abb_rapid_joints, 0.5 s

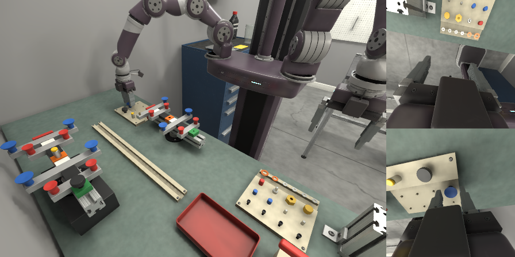R joints 37 51 25 70 0 34 -38, 431 -471 37, -1 0 -100, 1 -100 0, 43. L joints 35 5 27 112 0 36 -35, 320 369 219, 0 1 -100, 0 -100 -1, 94. Torso joints 741. Base. Camera 837 317 501, -61 -51 -61, -66 75 3
T_ROB_R: MoveAbsJ [37.3,51.4,25.2,69.5,-0.1,34.2,-37.8], vmax, fine, tool0;
T_ROB_R: g_MoveTo 43.3;
T_ROB_L: MoveAbsJ [34.8,4.6,26.9,111.9,-0.4,36.2,-34.6], vmax, fine, tool0;
T_ROB_L: g_MoveTo 94.0;
Set_torso [741.0];
Set_base [0.0,0.0,0.0];

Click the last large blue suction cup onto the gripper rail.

T_ROB_R: MoveAbsJ [37.2,52.7,25.3,68.7,-0.1,33.4,-37.7], vmax, fine, tool0;
